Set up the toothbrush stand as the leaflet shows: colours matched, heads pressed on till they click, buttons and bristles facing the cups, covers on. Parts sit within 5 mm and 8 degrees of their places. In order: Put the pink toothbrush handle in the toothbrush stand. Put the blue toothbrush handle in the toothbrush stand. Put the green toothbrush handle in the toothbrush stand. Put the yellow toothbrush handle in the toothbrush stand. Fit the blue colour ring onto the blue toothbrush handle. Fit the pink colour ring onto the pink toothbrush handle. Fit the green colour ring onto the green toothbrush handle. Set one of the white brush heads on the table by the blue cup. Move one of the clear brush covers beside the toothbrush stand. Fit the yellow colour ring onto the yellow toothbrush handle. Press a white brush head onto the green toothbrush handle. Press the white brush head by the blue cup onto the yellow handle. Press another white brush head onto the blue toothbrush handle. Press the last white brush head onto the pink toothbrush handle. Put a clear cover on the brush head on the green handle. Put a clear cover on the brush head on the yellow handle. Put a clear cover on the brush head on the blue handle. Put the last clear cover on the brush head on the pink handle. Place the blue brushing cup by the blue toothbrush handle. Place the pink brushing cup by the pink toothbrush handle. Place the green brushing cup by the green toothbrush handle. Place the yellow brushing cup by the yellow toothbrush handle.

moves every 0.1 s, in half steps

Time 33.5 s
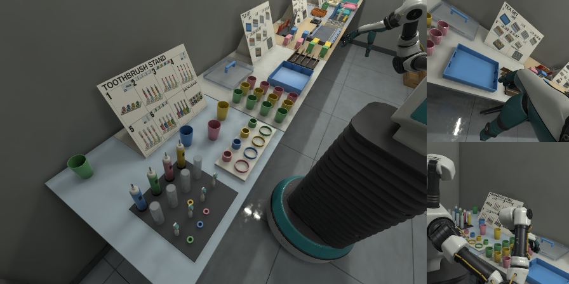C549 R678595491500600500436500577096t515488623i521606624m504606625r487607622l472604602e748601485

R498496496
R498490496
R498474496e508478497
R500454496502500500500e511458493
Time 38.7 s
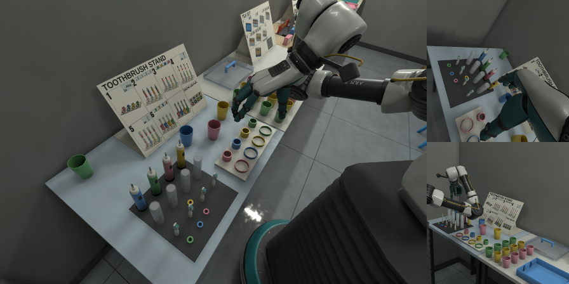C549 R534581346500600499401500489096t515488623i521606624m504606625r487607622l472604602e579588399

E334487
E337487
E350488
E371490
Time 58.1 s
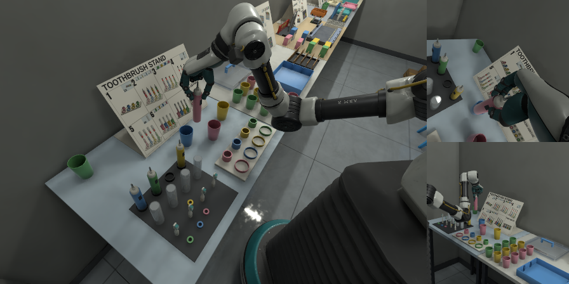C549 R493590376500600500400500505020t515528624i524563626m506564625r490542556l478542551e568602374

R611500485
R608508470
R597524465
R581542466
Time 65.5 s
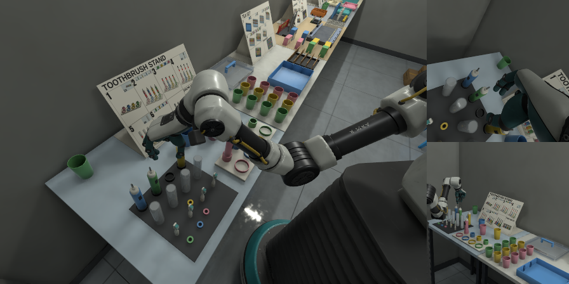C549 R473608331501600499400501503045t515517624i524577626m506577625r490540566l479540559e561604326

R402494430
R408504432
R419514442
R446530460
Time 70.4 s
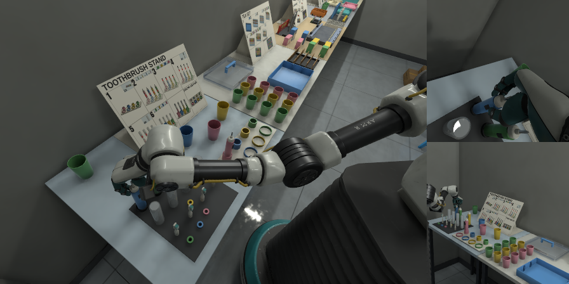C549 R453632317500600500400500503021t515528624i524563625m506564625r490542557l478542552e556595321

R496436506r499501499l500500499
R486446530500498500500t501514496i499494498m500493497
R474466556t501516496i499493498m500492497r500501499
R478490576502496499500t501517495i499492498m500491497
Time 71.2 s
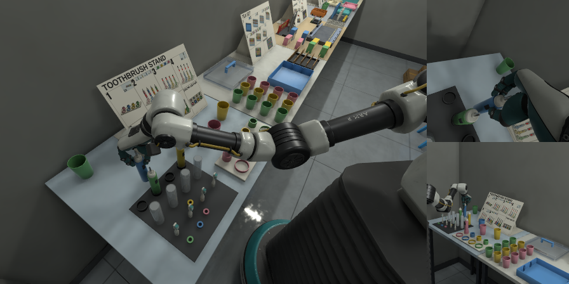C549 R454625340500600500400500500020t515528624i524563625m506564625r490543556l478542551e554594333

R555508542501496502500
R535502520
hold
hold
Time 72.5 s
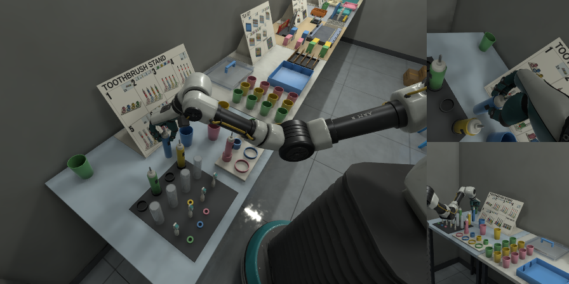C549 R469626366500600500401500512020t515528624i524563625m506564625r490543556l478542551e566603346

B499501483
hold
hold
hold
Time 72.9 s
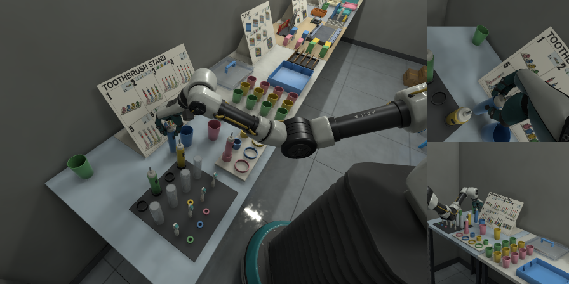C549 R471627371500600500401500515020t515528624i524563625m506564625r490543556l478542551e568603348

hold
R506494498
R524490502
R550486508500498500500
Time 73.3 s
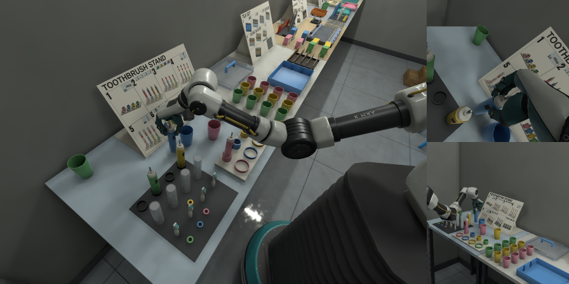C549 R471627371500600500401500515020t515528624i524563625m506564625r490543556l478542551e569604348

R583480516500494500500
R607474521500492500500
R621472523500492500500
R625470522500490500500
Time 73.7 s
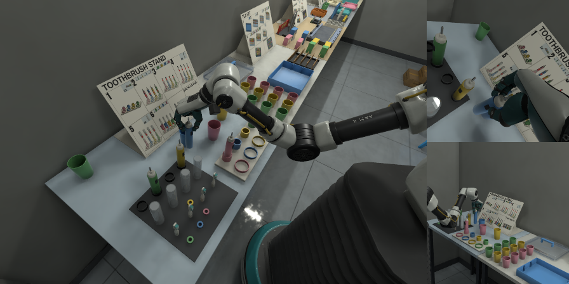C549 R489623375499600500401499511020t515528624i524563625m506564625r490543556l478542551e580614354

R627472524500490500500
R625470525500490500500
R624474523499490498500
R620476521499490498500
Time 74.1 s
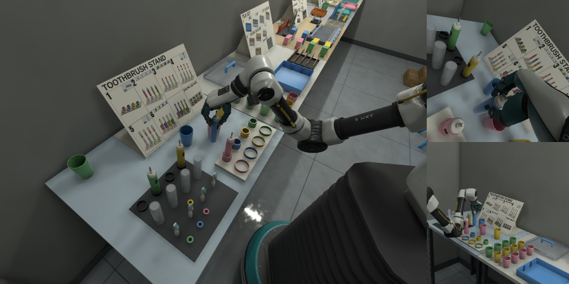C549 R512618379498600501400498505020t515528624i524563625m506564625r490543556l478542551e598621371

R602484517499492498500
R581492512499494498500
R564498510
R555504507499496498500
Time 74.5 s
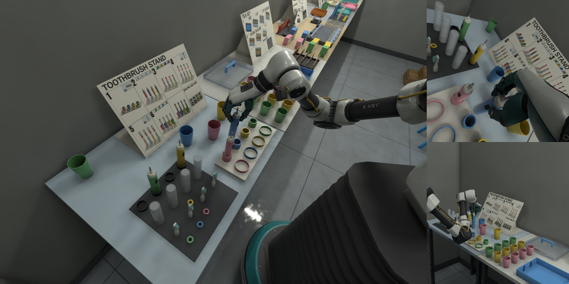C549 R529617383498600501400498501020t515528624i524563625m506564625r490543556l478542551e619614394

R542516504
R529524499497496500500
R513518498
R503506498
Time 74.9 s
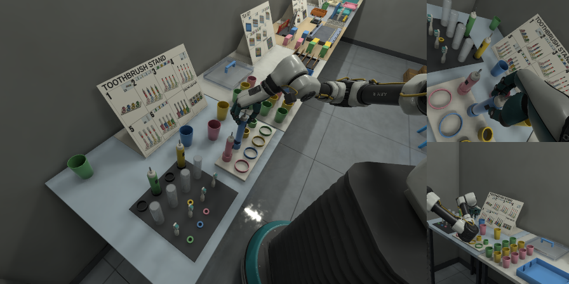C549 R535621383499600499400499499020t515528624i524563625m506564625r490543556l478542551e632600407

hold
hold
hold
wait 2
R496498498
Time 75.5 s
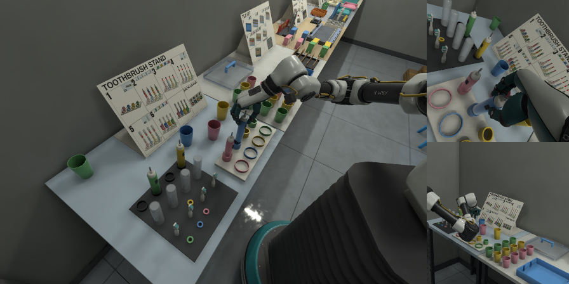C549 R535621384499600499400499499020t515528624i524563625m506564625r490543556l478542551e633600408

hold
hold
hold
hold
R499498496
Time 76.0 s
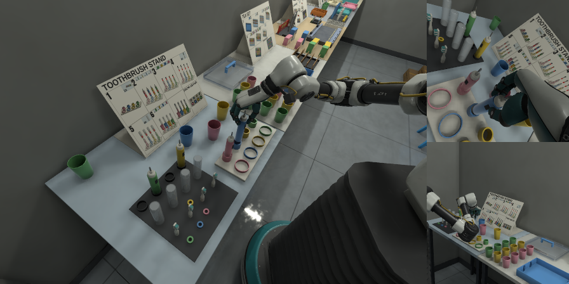C549 R535621384499600499400499499020t515528624i524563625m506564625r490543556l478542551e632601407

R496502495
R496506495
R498508497503502500500
R499510496
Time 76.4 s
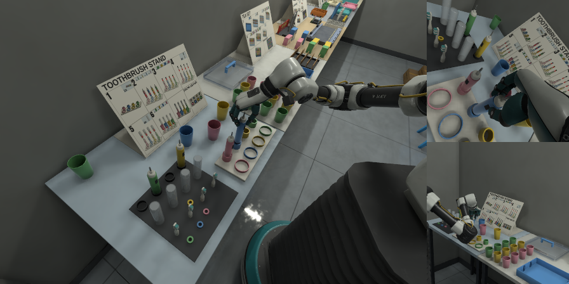C549 R535623384498600500400498499020t515528624i524563625m506564625r490543556l478542551e632604405

R499510496
R500510497500500500500
R499510498
R499510498
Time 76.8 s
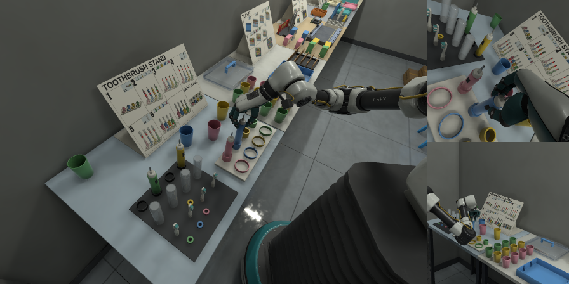C549 R534625384498600500400498500020t515528624i524563625m506564625r490543556l478542551e632607402

R499510496
R500510497
R500510497
R500510497
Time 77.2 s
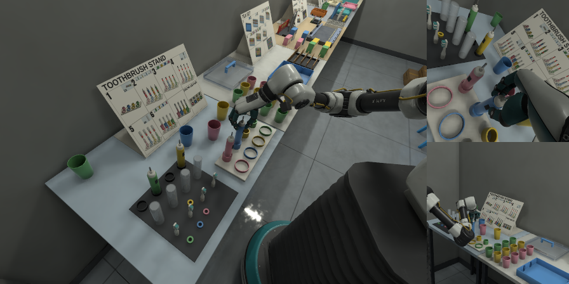C549 R534628384498600500400498500020t515528624i524563625m506564625r490543556l478542551e633609400

R499510496
R499510496
R499510498
R499510498t500516496i499491497
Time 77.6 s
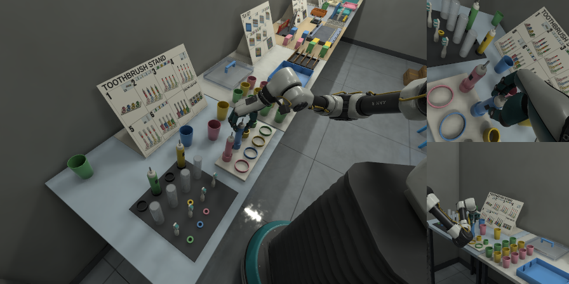C549 R534630383498600500400498500020t515528624i524563625m506564625r490543556l478542551e633611398

R500508497
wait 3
R499498498t501513497i498494498m500494498
Rt500504499i499498499m500498499
Rt500499500i500501500m500501500
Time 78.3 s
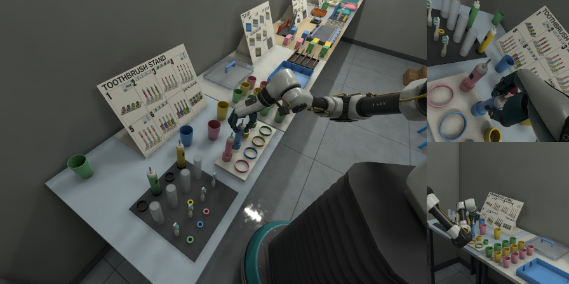C549 R534631383498600500400498500021t514527625i524562625m506563625r490543556l478542551e633612398

Rt500497500i501503500m500503500
Rt500495500i501505500m500505500
Rt500492500i500510500m500510500r500498503l500499504
Rt501495499m500507500r500499503l500499503
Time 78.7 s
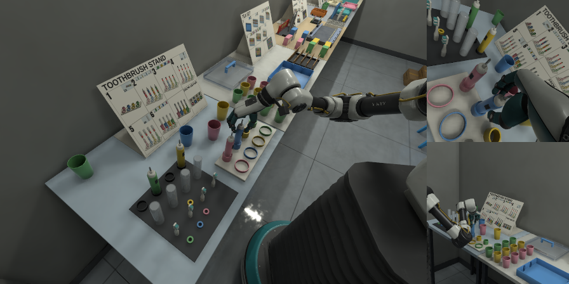C549 R534631384498600500400498500036t514520625i525571625m506572625r490542558l478541553e633612398

Rt501498500r500498507l501498505
Ri499501500r500500504l501499502
Rr500500502l500500502
R500494497t500498500i500503500m500503500r500500502l500500502
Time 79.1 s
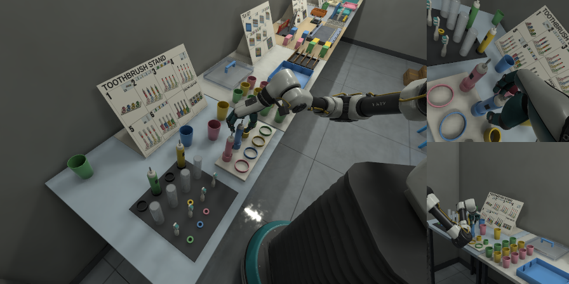C549 R534631384498600500400498500039t515519625i524573625m506574625r490541562l478540556e633612398

R500480497
R499460496t500498500r500500502
R498432497500498500500r500500502l501500502
R492416493
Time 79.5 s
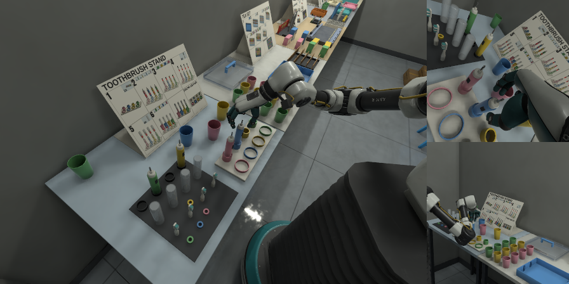C549 R534623383498600500400498499044t515517625i524576625m506577625r490541565l479539558e632608402

R478420484500496500500r500499501
R462436471500494500500r500499501
R446452457500490500500
R436466450502488499500
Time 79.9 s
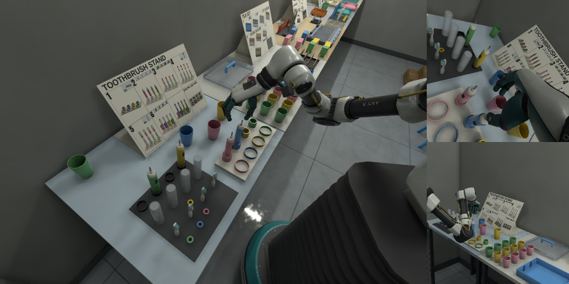C549 R529613380498600500400498496044t515517625i524577625m506577625r490540566l479540559e616613394

R430474445502488499500
R419480438502486499500
R410484432502484499500
R403488425500482500500
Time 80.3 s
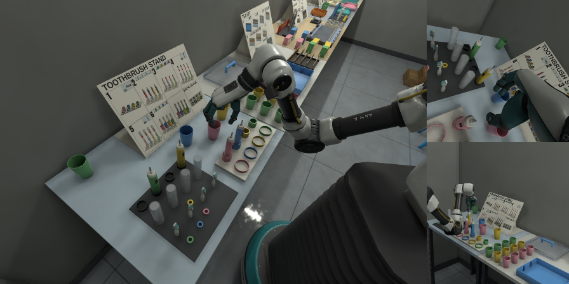C549 R511609367499600500401499485044t515517625i524577625m506577625r490540566l479540559e591619366

R400488422500482500500
R400488425503482500500
R399488423503480500500
R400490425501480502500
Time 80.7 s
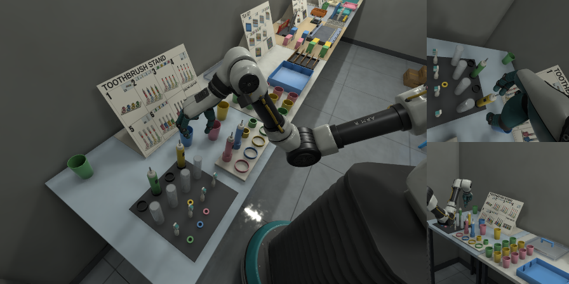C549 R492608353500600500404500473044t515517625i524577625m506577625r490540566l479540559e574611346

R399490423500482500500
R398494426501484502500
R398496426501484502500
R402504428500484503500
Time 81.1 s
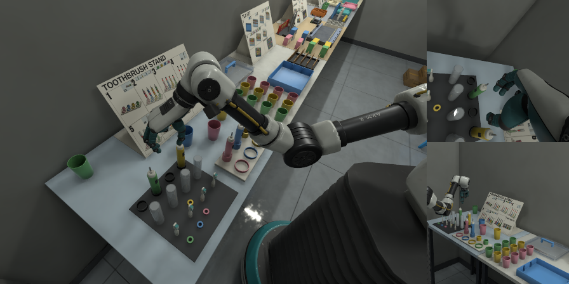C549 R473607339501600500408501461044t515517625i524577625m506577625r490540566l479540559e563597336

R409512433500488503500
R432526451500492503500
R460536472500496503500
R486532491
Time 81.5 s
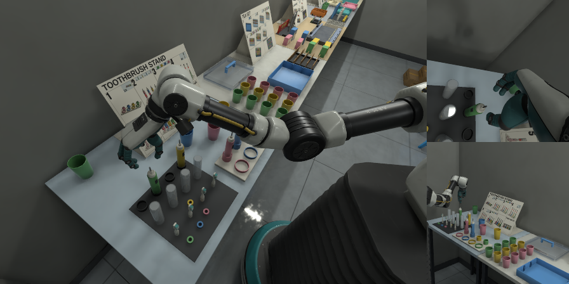C549 R461612330501600501410501456044t515517625i524577625m506577625r490540566l479540559e557584332

hold
hold
hold
R502498499500500500500
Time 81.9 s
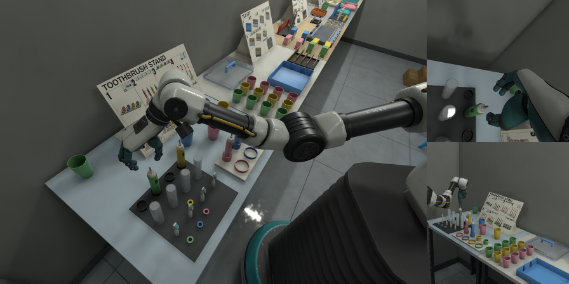C549 R461613330500600500410500456044t515517625i524577625m506577625r490540566l479540559e558585332

hold
hold
R503512498
R504530499
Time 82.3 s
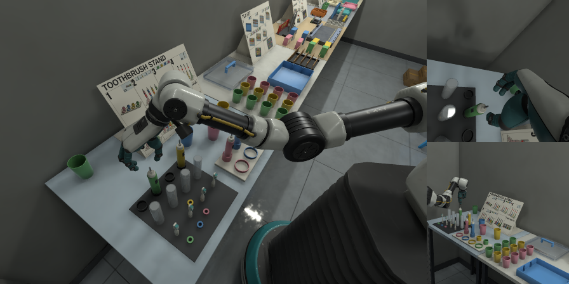C549 R461615330500600500410500456044t515517625i524577625m506577625r490540566l479540559e557585332

R506550498
R504558499
R503564498
R503562498
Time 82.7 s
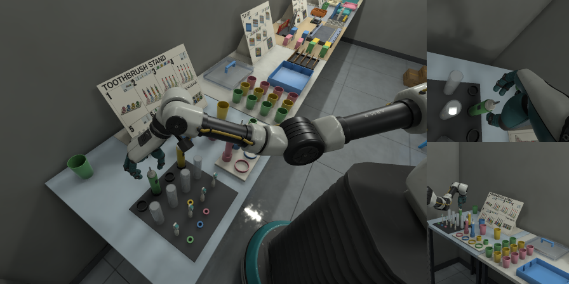C549 R461625331500600500410500456044t515517625i524577625m506577625r490540566l479540559e559589333

R503552498
R503538498
R502520499
hold
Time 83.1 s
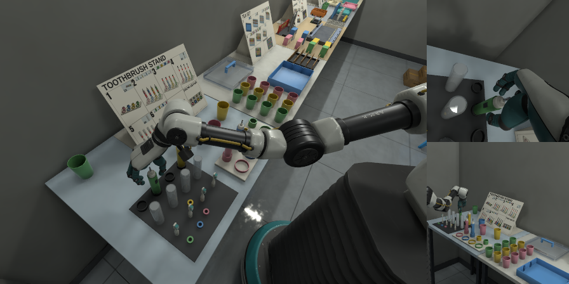C549 R461634331500600500410500456044t515517625i524577625m506577625r490540566l479540559e560591333

hold
Rt500506500i500496500m500495500
hold
Rt500505500i500496500m500495500
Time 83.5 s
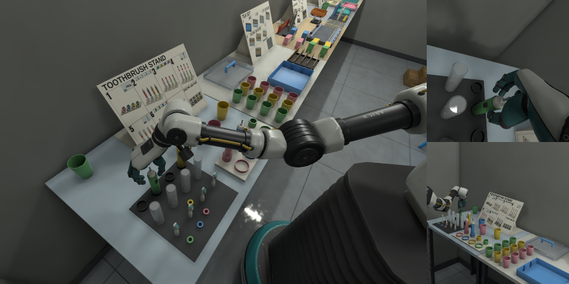C549 R461634331500600500410500456037t515521625i524574625m506573625r490540566l479540559e560591333

Rt500505500i500496501m501495500
Rt500505500m501495500
Rt500505500i500495500m500495500
Rt500505500i500493500m500495500
